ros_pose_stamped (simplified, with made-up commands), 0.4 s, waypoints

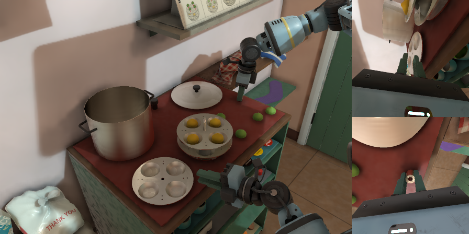R 400 -536 29, 8 0 -100, -4 -100 0, 20. L 436 -47 62, 95 -23 -19, -18 5 -98, 16. Base. Camera 304 495 699, 28 -75 -60, -95 -32 -4
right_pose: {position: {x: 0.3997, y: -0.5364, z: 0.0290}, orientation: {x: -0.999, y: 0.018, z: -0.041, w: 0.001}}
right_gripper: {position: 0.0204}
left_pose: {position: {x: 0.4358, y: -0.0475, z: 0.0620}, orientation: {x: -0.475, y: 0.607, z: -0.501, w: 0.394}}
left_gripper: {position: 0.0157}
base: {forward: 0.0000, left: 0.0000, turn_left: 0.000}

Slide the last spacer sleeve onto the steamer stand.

right_pose: {position: {x: 0.4044, y: -0.5194, z: 0.0602}, orientation: {x: -0.999, y: 0.019, z: -0.040, w: 0.001}}
right_gripper: {position: 0.0004}
left_pose: {position: {x: 0.4355, y: -0.0474, z: 0.0621}, orientation: {x: -0.475, y: 0.607, z: -0.501, w: 0.394}}
